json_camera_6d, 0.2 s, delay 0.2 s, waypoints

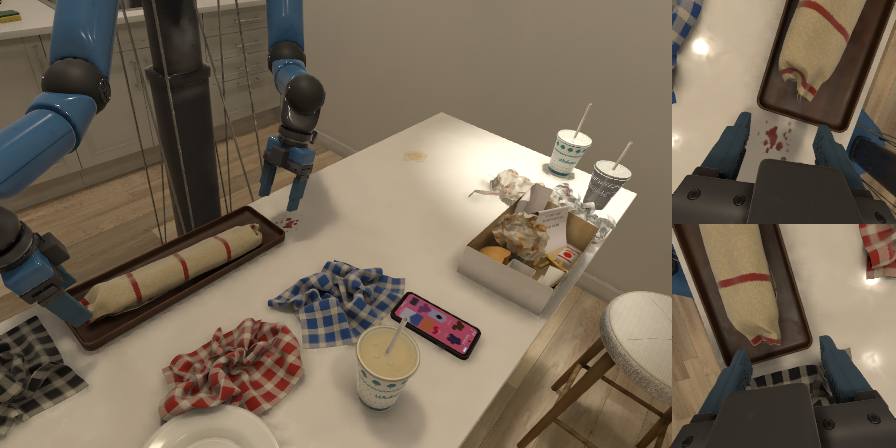R -408 115 668, 14 62 77, 63 54 -56, 74. L -123 -56 934, -28 89 37, -81 -42 40, 68. Base. Camera 1560, 9 -77 -63
{"right": {"position": [-0.408, 0.115, 0.668], "rotation": [0.762, -0.565, 0.316, 0.631, 0.541, -0.555], "gripper": 0.074}, "left": {"position": [-0.123, -0.056, 0.934], "rotation": [-0.511, 0.184, -0.840, -0.812, -0.423, 0.402], "gripper": 0.068}, "base": [0.000, 0.000, 0.000]}

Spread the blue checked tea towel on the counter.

{"right": {"position": [-0.352, 0.105, 0.673], "rotation": [0.900, -0.384, 0.204, 0.417, 0.626, -0.659], "gripper": 0.062}, "left": {"position": [-0.093, -0.058, 0.926], "rotation": [-0.307, 0.288, -0.907, -0.928, -0.304, 0.218], "gripper": 0.059}, "base": [0.000, 0.000, 0.000]}
